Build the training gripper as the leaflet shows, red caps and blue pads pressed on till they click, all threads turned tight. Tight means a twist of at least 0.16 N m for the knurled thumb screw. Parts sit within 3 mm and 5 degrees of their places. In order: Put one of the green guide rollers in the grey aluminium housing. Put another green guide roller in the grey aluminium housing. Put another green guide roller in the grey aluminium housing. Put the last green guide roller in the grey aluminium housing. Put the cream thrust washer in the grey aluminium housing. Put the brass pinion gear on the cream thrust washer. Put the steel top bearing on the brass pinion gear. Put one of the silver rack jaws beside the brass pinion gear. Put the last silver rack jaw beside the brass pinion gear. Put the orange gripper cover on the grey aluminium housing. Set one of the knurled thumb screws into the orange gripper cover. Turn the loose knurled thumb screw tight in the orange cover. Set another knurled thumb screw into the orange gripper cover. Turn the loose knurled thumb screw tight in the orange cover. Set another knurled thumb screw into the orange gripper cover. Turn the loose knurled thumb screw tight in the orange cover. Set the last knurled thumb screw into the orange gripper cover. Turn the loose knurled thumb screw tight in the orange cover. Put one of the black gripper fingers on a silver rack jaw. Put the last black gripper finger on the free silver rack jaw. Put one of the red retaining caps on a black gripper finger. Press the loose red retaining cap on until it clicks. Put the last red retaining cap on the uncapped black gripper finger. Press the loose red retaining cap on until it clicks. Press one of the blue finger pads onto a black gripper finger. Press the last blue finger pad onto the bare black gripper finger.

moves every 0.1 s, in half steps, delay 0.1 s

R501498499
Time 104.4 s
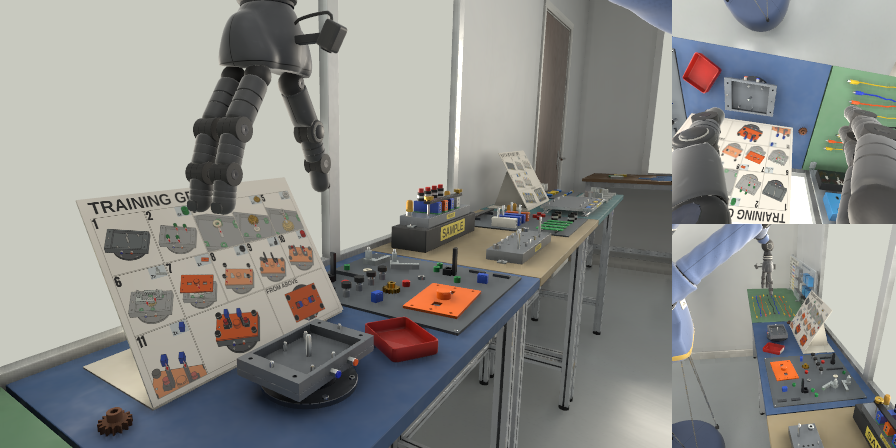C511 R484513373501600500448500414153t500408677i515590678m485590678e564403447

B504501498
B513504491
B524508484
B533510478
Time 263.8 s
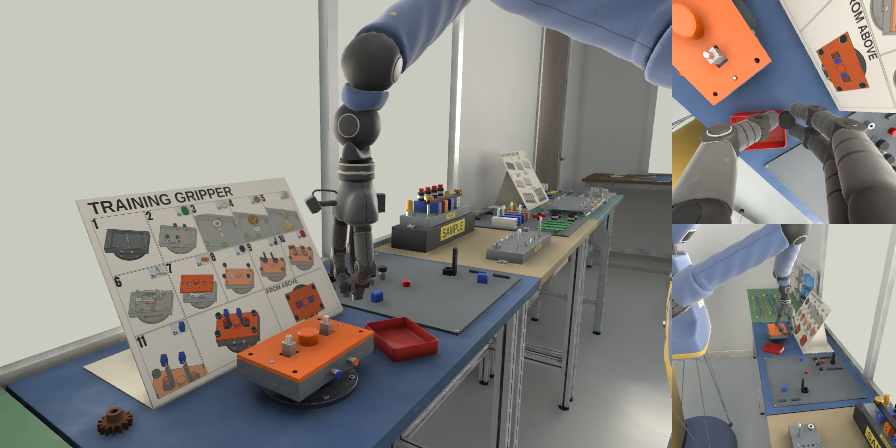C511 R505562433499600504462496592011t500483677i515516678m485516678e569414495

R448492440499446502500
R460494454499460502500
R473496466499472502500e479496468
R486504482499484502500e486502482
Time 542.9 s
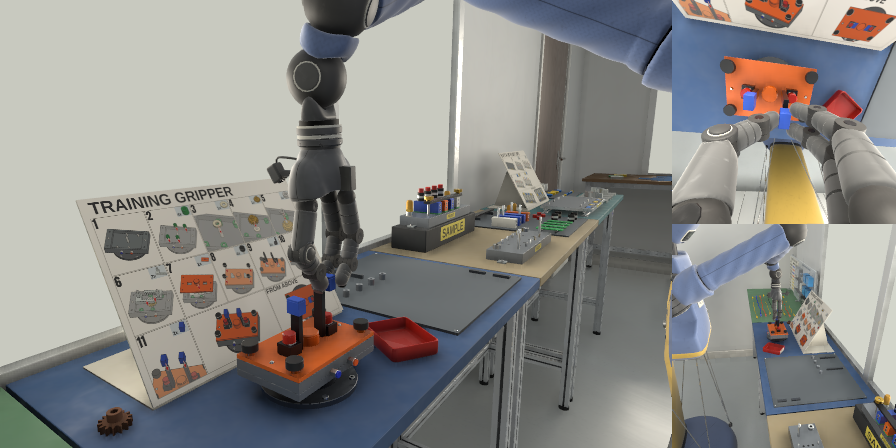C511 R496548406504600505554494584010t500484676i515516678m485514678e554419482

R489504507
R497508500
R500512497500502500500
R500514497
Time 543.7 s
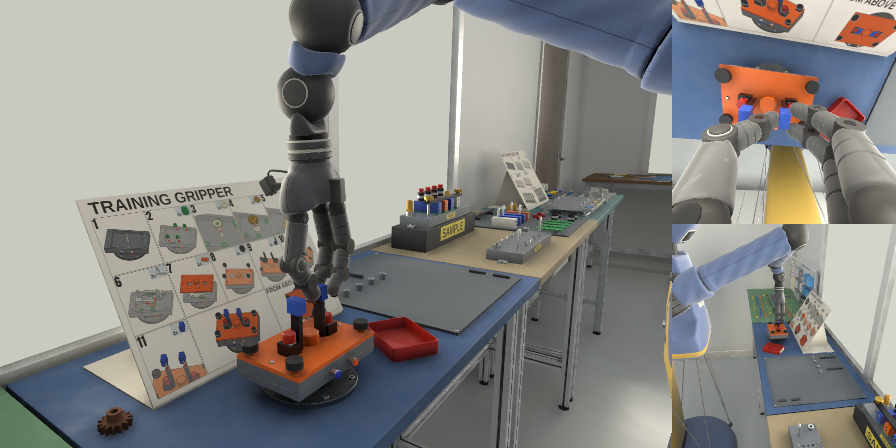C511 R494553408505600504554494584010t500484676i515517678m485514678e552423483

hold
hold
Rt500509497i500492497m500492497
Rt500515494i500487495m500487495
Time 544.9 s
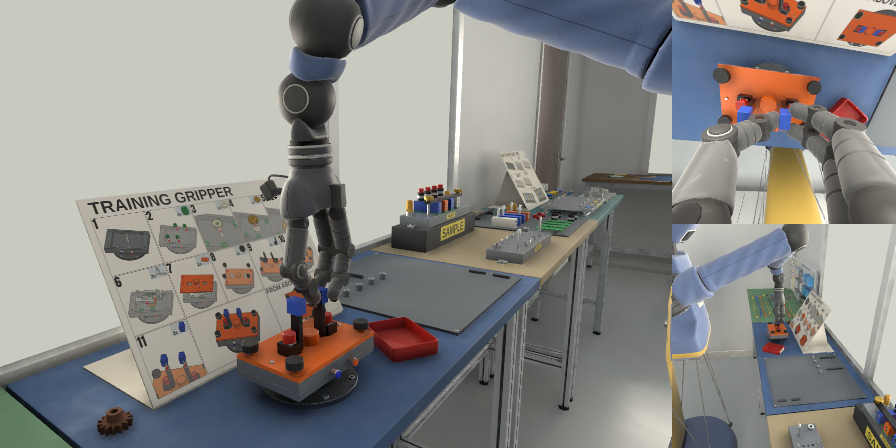C511 R495554408505600504554494584007t500485675i515515677m485514677e552424483

R501514498
R501508498
R501502498
R501498498e501496496
R501496498
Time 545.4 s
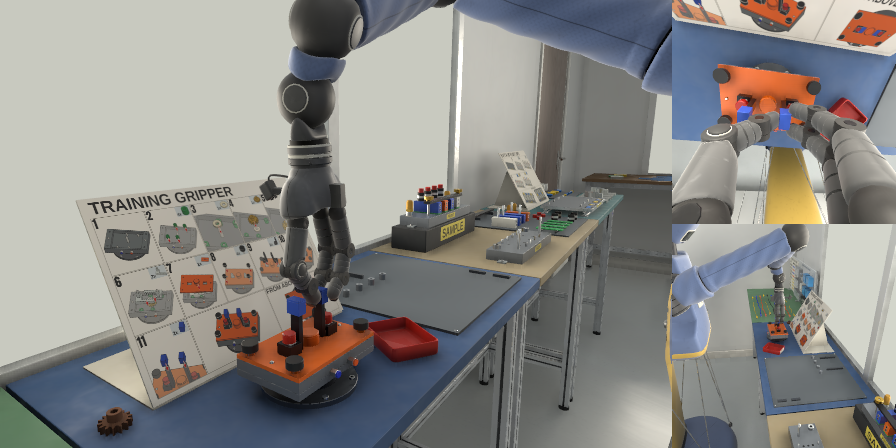C511 R494554408505600504554494584008t500485675i515515677m485514677e552423483

R501492496
R502490497
R501490498
R500490497
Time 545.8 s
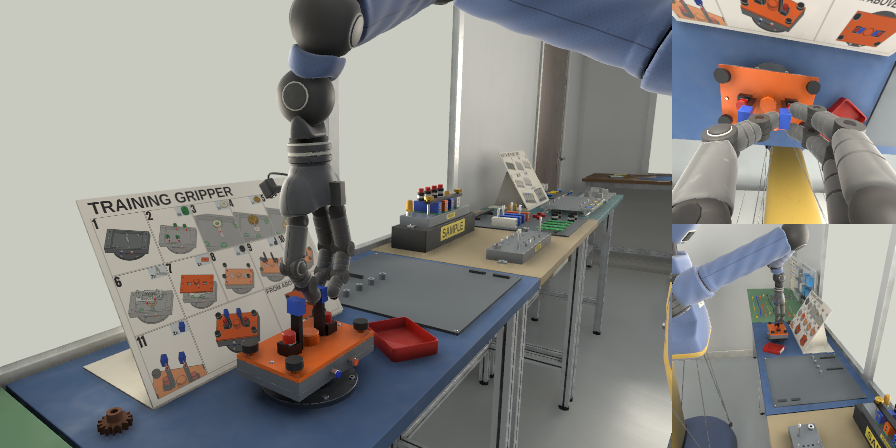C511 R495553408505600504554494584008t500484676i515516677m485514677e553422483

hold
hold
R501492496500502500500
R501496496
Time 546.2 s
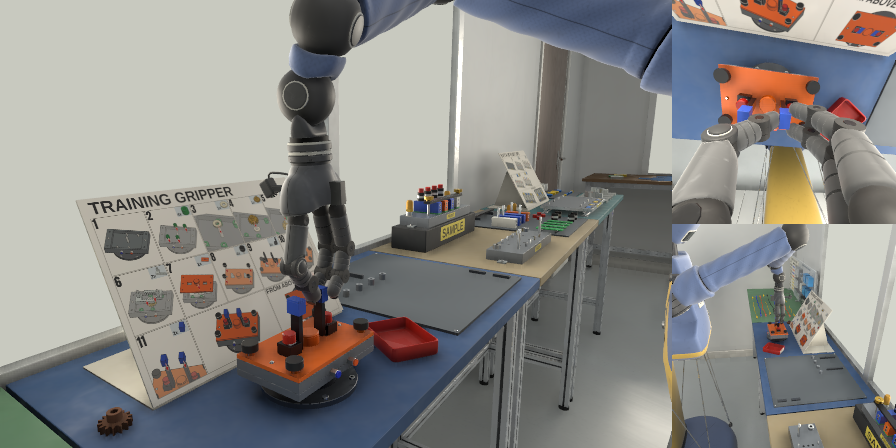C511 R495553408505600504554494584008t500484676i515516678m485514678e553422483

R501498496501502498500
R501498496501502498500
R500500497500502500500
R500498497t500515494i500489496m500488496
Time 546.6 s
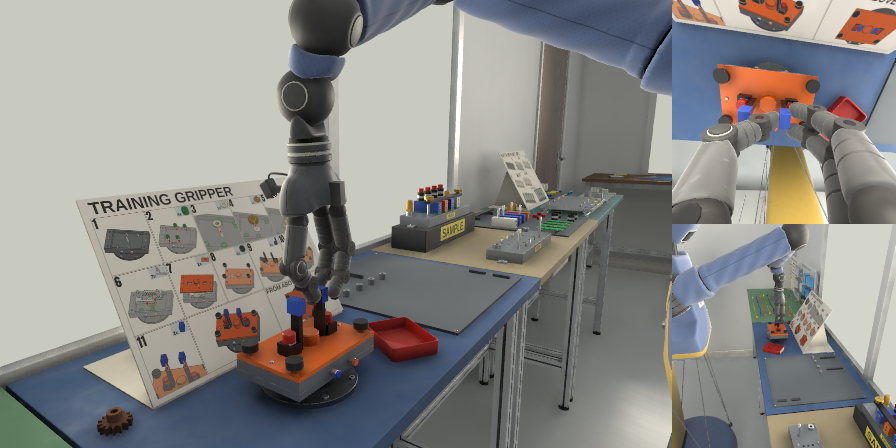C511 R495554408505600504555494583008t500484676i515516677m485514678e552423483

Rt500505498i500496499m500496499
Rt500499500i500501500m500501500
Rt500498500i500502500m500502500
Rt500497500i500503500m500503500
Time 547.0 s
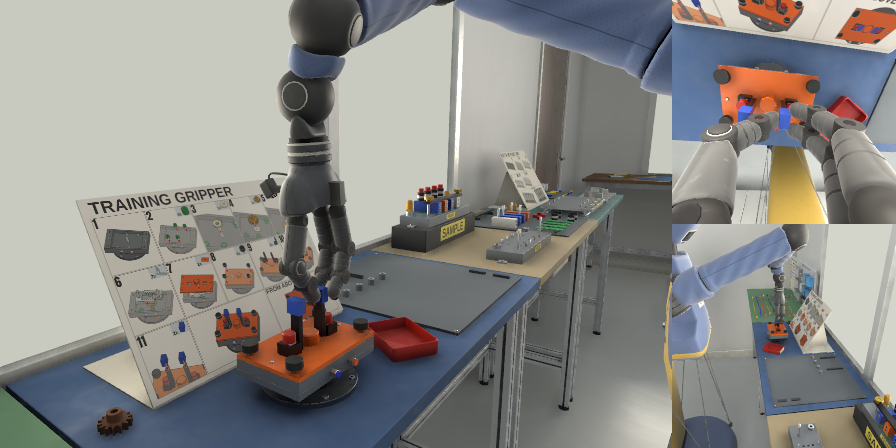C511 R495554408505600504556494583011t500483676i515517678m485515678e552423483

Rt500496500i500504500m500504500
Rt500495500i500505500m500506500
Ri500503500
Ri500502500
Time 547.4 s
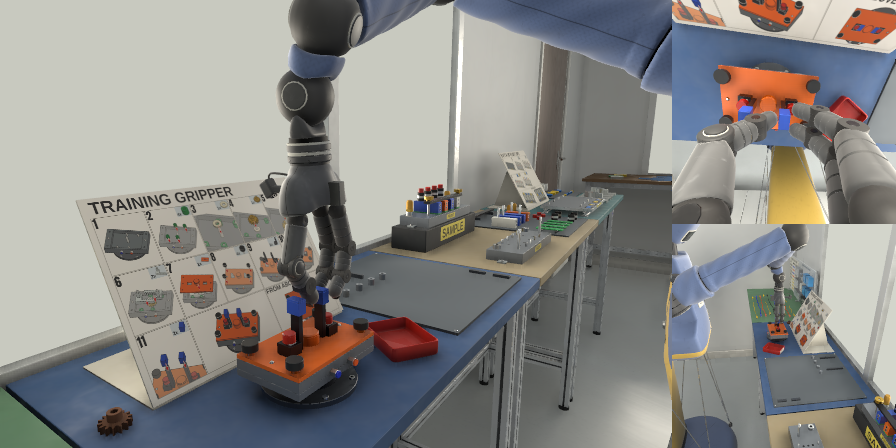C511 R495553408505600504555494583020t500478676i515521678m485520678e552423483

hold
Rt500499500
R500490497
R501476496
R502454497
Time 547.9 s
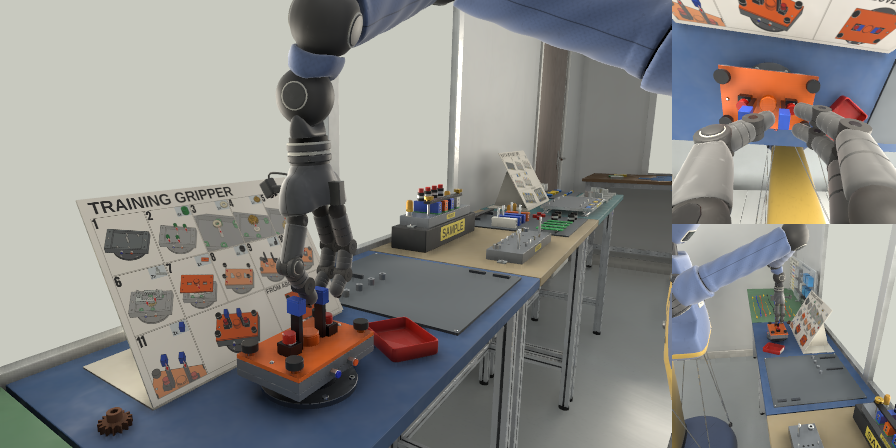C511 R494552408505600504555494583024t500476676i515522678m485522678e553422483

R504436495t500496500i500505500m500505500
R517428485t500487500i500513500m500513500
R535428471500500503500t500479500i500521500m500521500
R553438458498500503500t500481500i500519500m500519500e532462504
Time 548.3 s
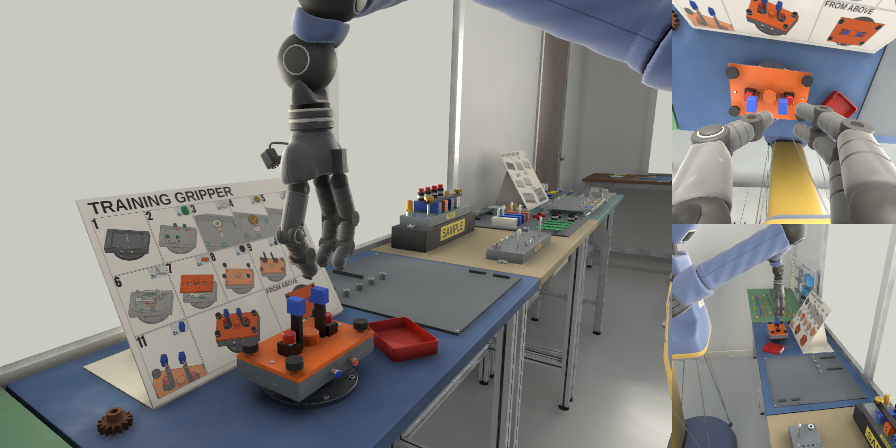C511 R497539406504600504556495583038t500469676i515529678m485529678e559413482

R564448451496500505500
R558458454496500505500
R547468463
R531480473497500500500
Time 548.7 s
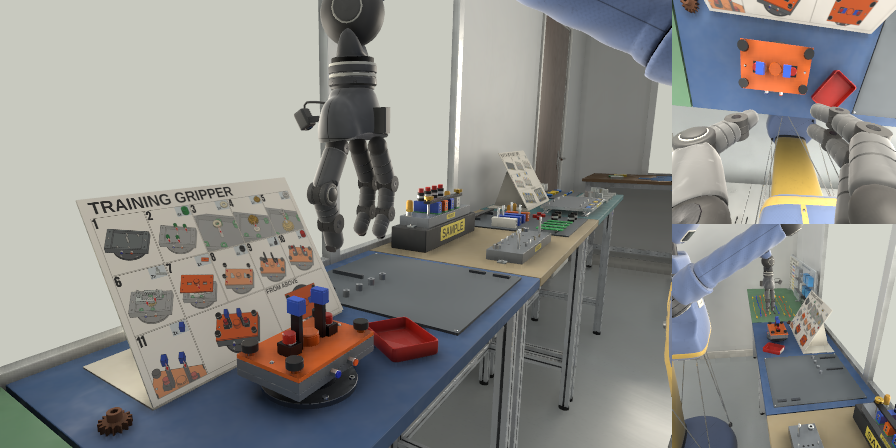C511 R509528397500600502556499583069t500454676i515545678m485545678e564407483

R518486483
R509492492
hold
hold
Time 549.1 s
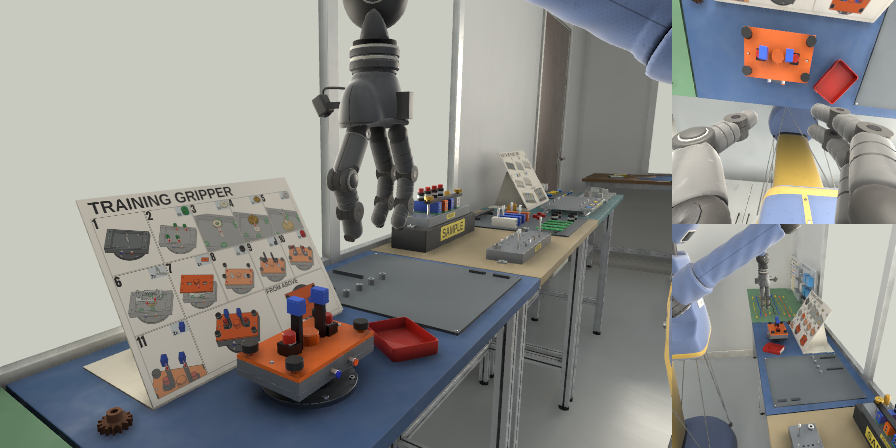C511 R513526394500600501556500583069t500453676i515545678m485545678e565406484

hold
hold
hold
hold
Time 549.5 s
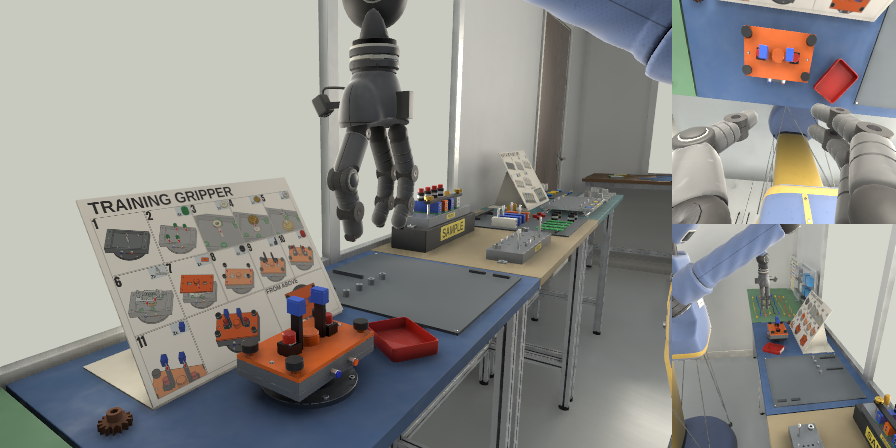C511 R513526394500600500556500583069t500453676i515545678m485545678e565406484

hold
hold
hold
hold
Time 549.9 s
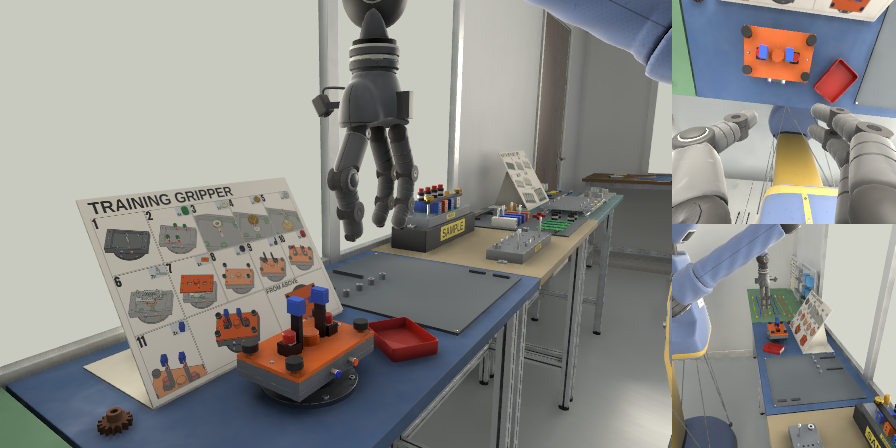C511 R513526394500600500556500583069t500453676i515545678m485545678e565406484

done
